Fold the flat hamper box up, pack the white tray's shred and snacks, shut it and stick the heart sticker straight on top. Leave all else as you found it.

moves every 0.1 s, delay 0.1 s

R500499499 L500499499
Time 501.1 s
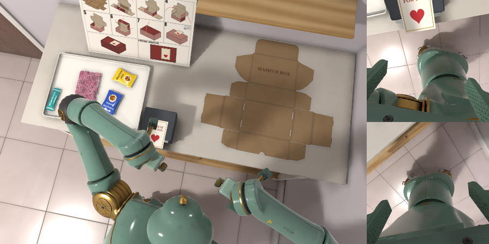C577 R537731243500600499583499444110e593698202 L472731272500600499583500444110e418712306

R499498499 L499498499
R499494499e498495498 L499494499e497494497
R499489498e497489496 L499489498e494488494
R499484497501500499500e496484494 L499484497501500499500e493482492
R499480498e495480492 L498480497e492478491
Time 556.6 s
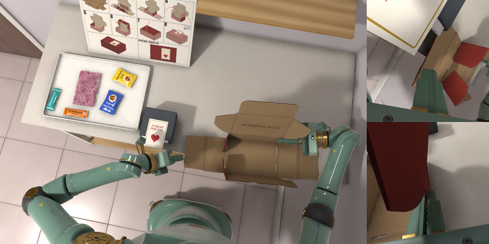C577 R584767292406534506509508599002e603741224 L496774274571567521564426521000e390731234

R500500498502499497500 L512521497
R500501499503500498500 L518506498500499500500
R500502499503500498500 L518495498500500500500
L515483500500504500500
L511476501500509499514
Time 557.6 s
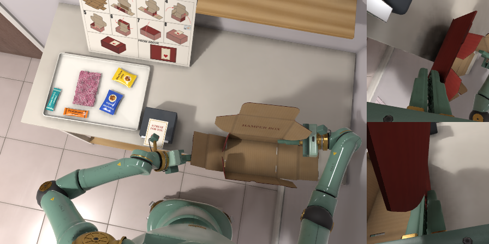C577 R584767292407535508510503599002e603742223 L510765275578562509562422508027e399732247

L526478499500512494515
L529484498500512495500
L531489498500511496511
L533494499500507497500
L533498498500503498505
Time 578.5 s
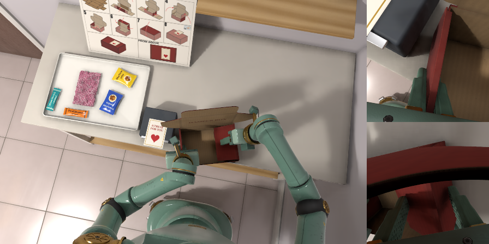C577 R540768289464593496593536509056e598737233 L497778285496588547600500509006e440758229

hold
hold
R501504500500499493489
R502508501502500485485
R502509503507501484500
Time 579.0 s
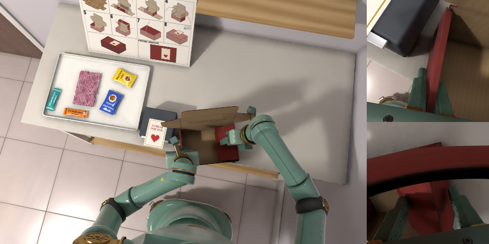C577 R540769289472596497596528510043e597735235 L497778285496588547600500509006e440758229

R502507505512501487496
R502506506515501489500
R502505507517501491500e495512489
R501505506517501493500
R501505504518501496496
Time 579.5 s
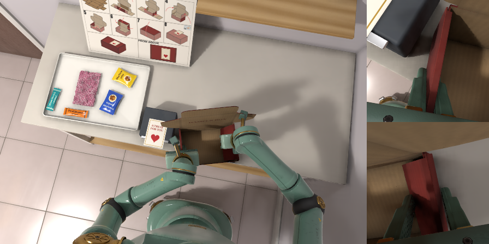C577 R541773292493598520599505511038e595740231 L497778285496588547600500509006e440758229

R502505502519500499500
R502504500518500501494
R502502500514500501500
R503501500509500501492
R504500500
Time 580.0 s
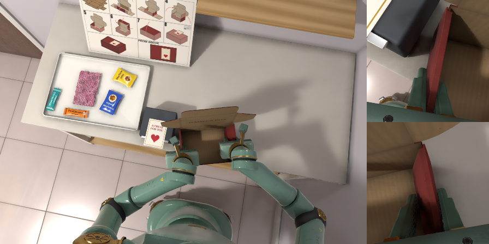C577 R542775293494588547599501510023e600744221 L497778285496588547600500509006e439758229

R504499500501500500490
R505499501
R504499500500500499491
R505499500500500499492
R505499500500500499493
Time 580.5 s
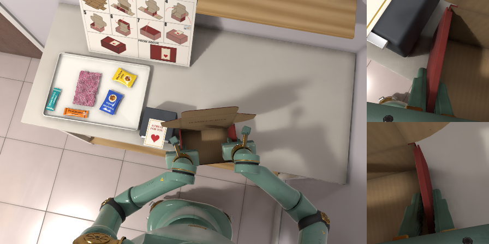C577 R544774293494587549599502510012e601744220 L497778285496588547600500509006e440758229

hold
R501500501
R501505501
R501511500
R501516499
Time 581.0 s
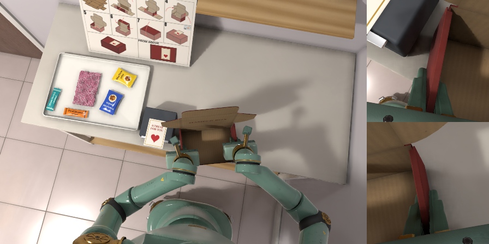C577 R544775294494587549599501510007e602744220 L497778285496588547600500509006e440758229

R501517499
R501514499
hold
R501512500
hold
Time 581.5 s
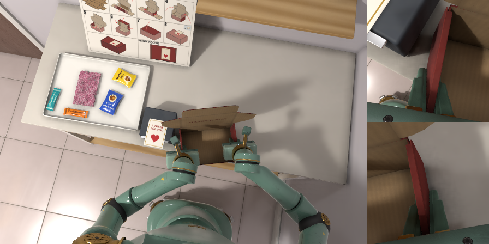C577 R544777293494588548599501510007e601744220 L497778285496589546600500509006e441758229

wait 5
R501506500
R502502501 L500501502
R509501506503502500500 L507501511502503499500e495495515
R517501513503505500500 L514501521502506499500e498491525
R521502517502506500500 L517501528501507499500e501489529
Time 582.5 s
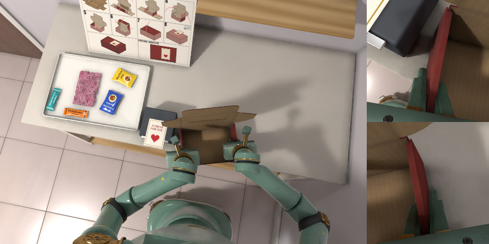C577 R546777294495588548600501508007e602743220 L499778287497588547600500507006e441757234

R519502518502507500500 L516501529501507499500e502488528
R517502519502507500500 L514501530501507499500e500487528
R516502520502507500500 L512501531501507499500e499487527
R514502520502507499500 L511501531501507499500e499486525
R513502519502507499500 L510500531501508499500
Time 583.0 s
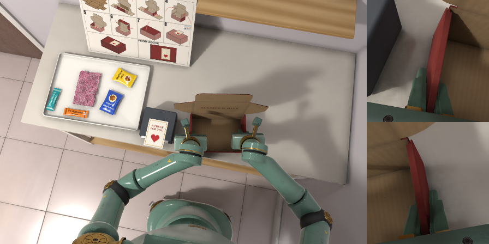C577 R555777303501588548600501496006e601742223 L507778302502588547600500495006e443750247

R512502519502508500500 L509500532501508499500
R512502519502508500500 L508500531501507499500
R511502519502507499500 L508500530501507499500
R510502517501506499500 L506500528501506499500
R507502511501504499500 L503500518501504499500
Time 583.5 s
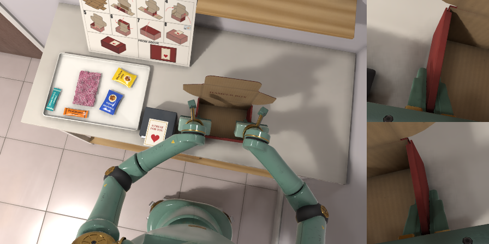C577 R559777313507587548599501483006e598740228 L512779317508588546598500482006e446743258

hold
hold
R503502501
R503502501501500499504 L498500501501500499505
L499499501
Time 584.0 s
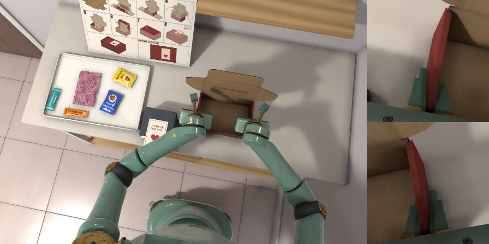C577 R560777314508587548598501481006e597740229 L513779320509588546598500480008e446743258

R502501501501500500512 L500499500500501499511
R501500501 L500498500
R501496499500500500500 L500494499
R499478492496500501500 L499476494496499501500
R497458485491500502504 L498457487492498502508e513494508
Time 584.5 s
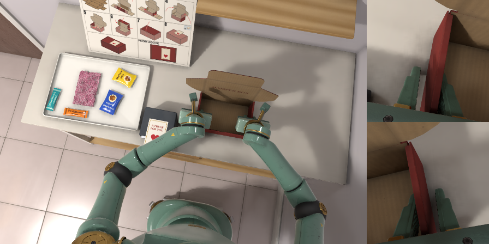C577 R561776314509588547598500481022e598740229 L513777320510588546598500479022e446742259

R497448481489498502500e502485517 L497447484490498502500e519491510
R499450482489494502500 L490449485488498503517e521491508
R508464489491483502500 L469463491487498503500e495486513
R516477495494471501500 L448478497488498502510e454476523
R520485498496464501500e519491495 L435492501490498502500e427468522
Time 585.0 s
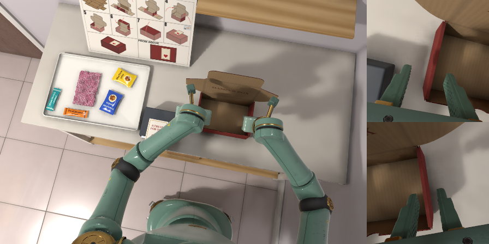C577 R563754306499594533600501498026e603732234 L504754314506596529598500483057e444736266

R521485498497462501503e517491495 L431499501491498502509e427470510
R523485497497461502500e515489498 L431503501492498502500e439481495
R523485497497461502500e513487502 L433505501493499501508e450492485
R524486497497462502500e510484505 L433508502494499501500e457497480
R523486497497463501500e509482507 L433509502495499501508e461498478
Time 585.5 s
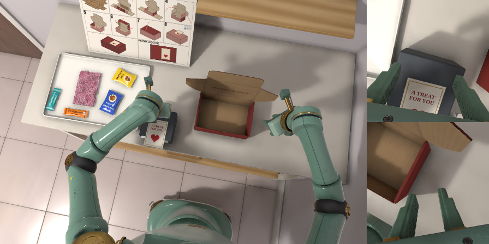C577 R574746305477595520578505563029e611726234 L469755315503599516599500485074e413728263

R522487497498466501500e507482509 L433510502495499501500e466498477
R519489497498470501500e507481508 L433511502496499501508e470498477
R511493498499482501500e506486505 L433512503496499502500e475498478
L434512503497500502507e479498480
L434512504497500502500e483498483
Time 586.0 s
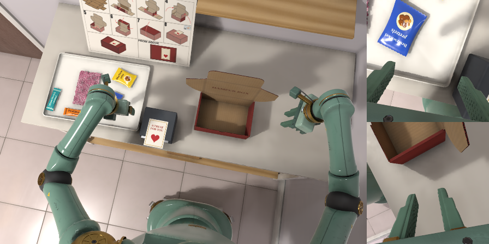C577 R583741304469595504539509591029e614718237 L431761317502600507599499487097e398727251

L434513504497499501509e487498486
L434514504497499501500e490498490
L438513504498499502504e494498494
L452510503499499502500
L469506501
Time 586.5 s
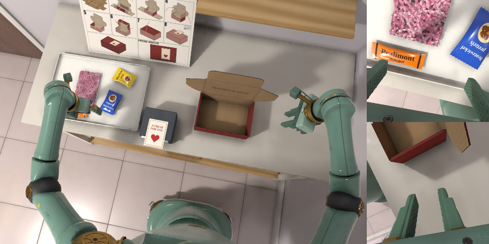C577 R583741304469595505540509591029e614718237 L401767318501600502599499488110e393726246

L485503500499500501500
hold
hold
hold
hold
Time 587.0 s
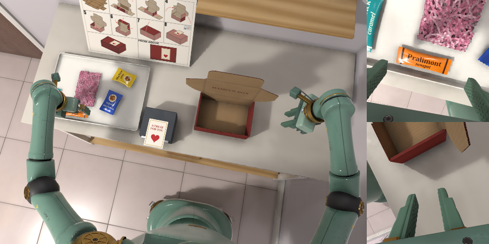C577 R583741304469595504540509591029e614718237 L395769319500600501599500488110e393725247

hold
hold
hold
L500499500
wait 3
R500496499e507488498 L501496500501500500500e495492498
R500489499e517467495 L501489500e486473497
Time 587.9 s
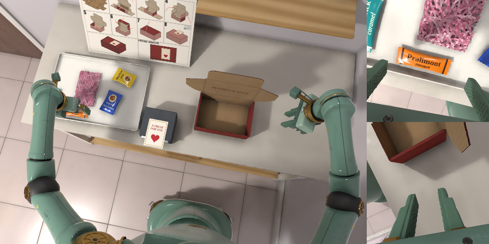C577 R583741304469595504540509591029e615717236 L396768319500600501599500488110e393724246

R501480499e519452493 L500480499e483457497
R502475499e514450494 L499476498e486454498
R501476499e508456495 L499477499e491459499
R501483500e504464496 L500483499e495466499
R500492500500500500500e502477498 L500491500e497477500
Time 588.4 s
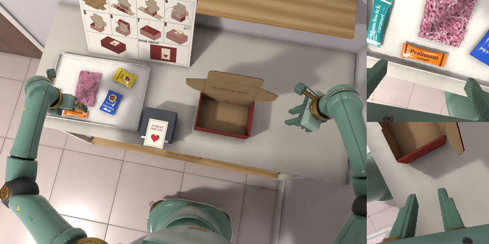C577 R583730304470595504540509591029e621694234 L396758319500600502599500488110e387703246

R501498500e502489499 Le498489501
hold
L500499500
hold
hold
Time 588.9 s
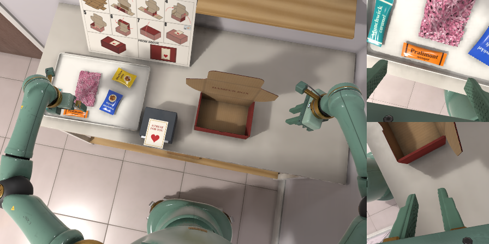C577 R583730304470595504540509591029e621691233 L396757319500600502599500488110e386700246

B502500499
B507500498
B513500495
B518500493
B520500492
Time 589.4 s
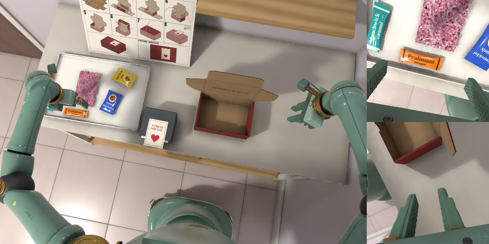C577 R586730308470595505541509591029e623691237 L398757325500600502599500486110e388700252

B521500493
B519500493
B515500495
B509500497
hold
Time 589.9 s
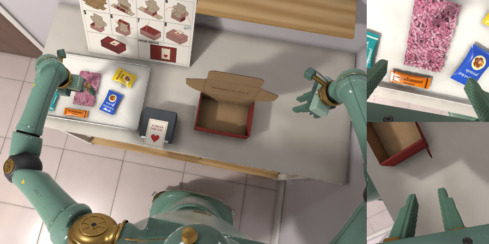C577 R590730315470595505543509590029e626691242 L403758335500600502599500484110e391700262

hold
hold
hold
R500500500
hold
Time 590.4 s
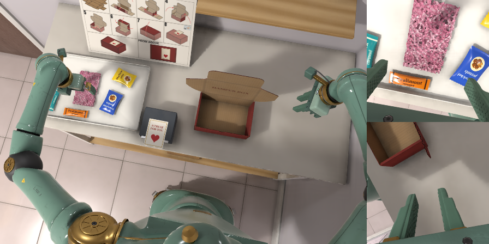C577 R590730315470595505543509590029e626691243 L403757335500600502599500484110e391700263

hold
Re498504500
Re494513501
Re490520503
Re488522503
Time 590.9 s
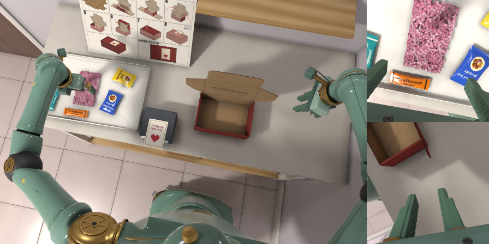C577 R590730315470595505543509590029e624696243 L403757335500600502599500484110e391700263

Re486521504
Re484520505
Re484518505
hold
hold
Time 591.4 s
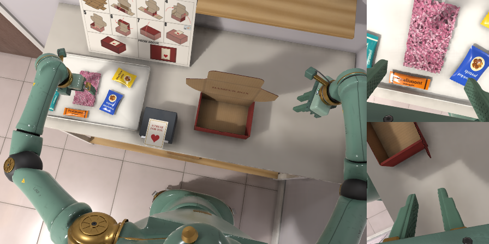C577 R590730315469595505543509590029e617705245 L403757335500600502599500484110e391700263

hold
L500517507
L499535515499500500497
L499543518
L499539516
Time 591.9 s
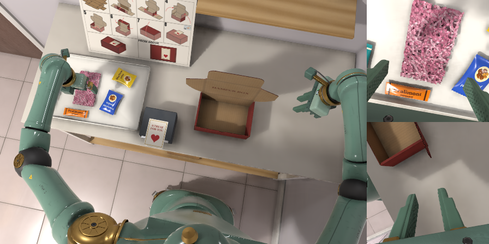C577 R590730315470595505543509590029e617705245 L403769340501600500599499484107e398706268

L500533510500500501500
L500526504
L499515501
L499506500
hold
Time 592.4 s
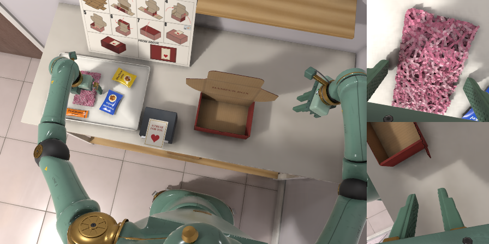C577 R590730315470595505543509590029e617705245 L403780343500600500599500484107e405709272

L500500499500500500469
hold
hold
L500499500
L500497500
L500487500500500500492
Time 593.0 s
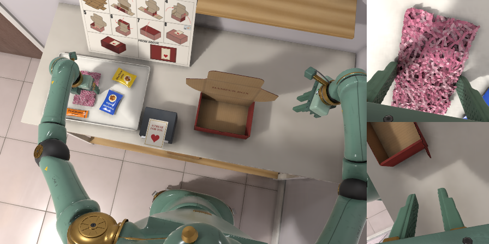C577 R590730315470595505543509590029e617705245 L403780343500600500599500484083e405709272

L500477499
L500471499
L500473499
L500482499
hold
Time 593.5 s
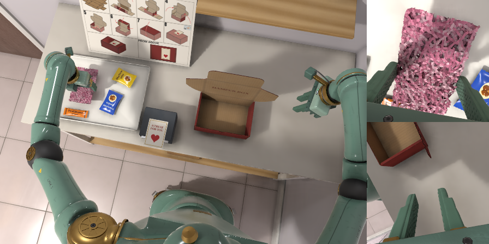C577 R590730315470595505543509590029e617705245 L403769343500600500599500484083e401706270

hold
hold
L524491492500514500500
L549482484500527500500
L562481477500530501500
